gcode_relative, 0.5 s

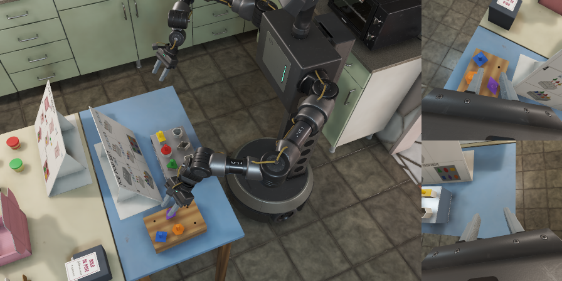R 579 -292 186, 56 17 -81, 28 -96 0, 52. L 734 387 176, 57 15 -81, 26 -97 0, 35. Camera 819 1014 1501, -21 -53 -82, -94 35 2

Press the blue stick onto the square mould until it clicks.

T2 G91 G1 X13.9 Y32.3 Z-31.8 A0.1 B-0.1 C3.3 S35.4
